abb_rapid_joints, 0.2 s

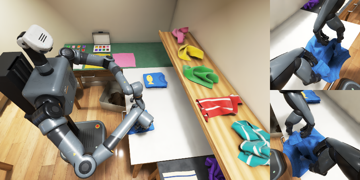R joints 37 55 -34 105 73 -87 20, 539 -205 864, -47 -3 -88, 78 45 -43, 33, tips 17 22 123, 26 72 124, 6 72 124, -15 72 121. L joints 63 27 -63 92 65 -79 56, 529 -82 857, -47 -2 -88, -83 36 43, 34, tips 17 -22 124, 26 -72 125, 6 -72 125, -15 -72 121. Torso joints 605. Base. Camera 418 -573 1721, 13 63 -77, 99 -14 5
T_ROB_R: MoveAbsJ [37.2,54.6,-34.3,104.6,73.3,-86.8,19.9], vmax, fine, tool0;
T_ROB_R: g_MoveTo 33.4;
T_ROB_R: Set_thumb [17.2,22.2,123.1];
T_ROB_R: Set_index [25.8,71.7,124.3];
T_ROB_R: Set_middle [5.6,72.4,124.3];
T_ROB_R: Set_ring [-14.8,72.0,121.0];
T_ROB_L: MoveAbsJ [63.4,26.7,-63.3,92.5,65.5,-79.3,55.7], vmax, fine, tool0;
T_ROB_L: g_MoveTo 33.8;
T_ROB_L: Set_thumb [16.9,-21.5,123.6];
T_ROB_L: Set_index [25.8,-71.6,124.7];
T_ROB_L: Set_middle [5.6,-72.1,124.9];
T_ROB_L: Set_ring [-14.9,-72.4,121.1];
Set_torso [605.4];
Set_base [0.0,0.0,0.0];

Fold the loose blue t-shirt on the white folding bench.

T_ROB_R: MoveAbsJ [36.7,54.9,-34.1,105.2,73.3,-86.7,20.1], vmax, fine, tool0;
T_ROB_R: g_MoveTo 25.0;
T_ROB_R: Set_thumb [17.2,26.2,123.1];
T_ROB_R: Set_index [25.8,67.8,124.3];
T_ROB_R: Set_middle [5.6,67.5,124.3];
T_ROB_R: Set_ring [-14.8,67.0,121.1];
T_ROB_L: MoveAbsJ [63.0,27.0,-63.4,93.3,65.2,-79.3,56.1], vmax, fine, tool0;
T_ROB_L: g_MoveTo 22.3;
T_ROB_L: Set_thumb [16.9,-27.4,123.6];
T_ROB_L: Set_index [25.8,-66.7,124.7];
T_ROB_L: Set_middle [5.6,-66.1,124.9];
T_ROB_L: Set_ring [-14.9,-67.5,121.1];
